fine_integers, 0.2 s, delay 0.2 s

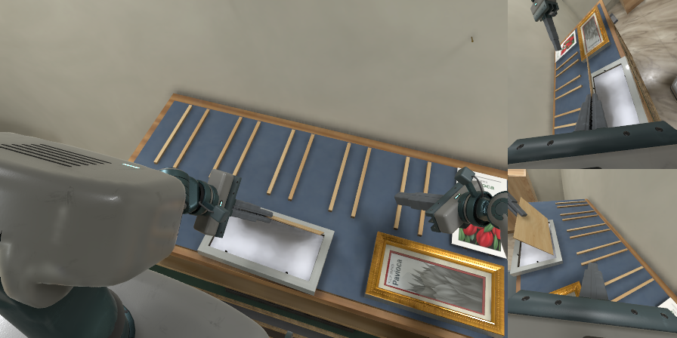R 653 -288 153, 37 67 -65, 87 -49 0, 0. L 505 -5 151, 44 -58 -68, -83 3 -56, 2. Base. Camera -16 -173 1004, 59 22 -78, 34 -94 -1
65277,-28766,15302,-21759,-12686,-10081,0,50493,-477,15149,17830,-22405,12410,214,0,0,0

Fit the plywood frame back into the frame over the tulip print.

65223,-28688,15340,-21763,-12694,-10082,5,50816,-435,14712,17838,-22323,12331,0,3,-2,-1
